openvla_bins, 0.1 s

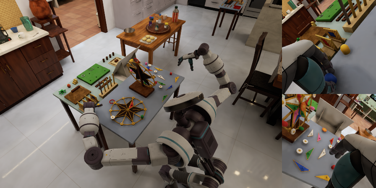R 436 -268 1648, 2 70 71, -79 -43 44, 119, tips 21 -14 152, 30 130 154, 6 130 155. L -461 173 1603, 0 68 73, 49 64 -59, 18, tips 22 -36 153, 33 -75 154, 9 -75 154. Base. Camera 2085, -2 -70 -71

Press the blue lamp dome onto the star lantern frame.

128 128 128 128 128 128 255 128 128 128 128 128 128 128 128 128 133 120 121 128 128 128 7 128 127 128 128 128 128 128 128 128 128 128 128
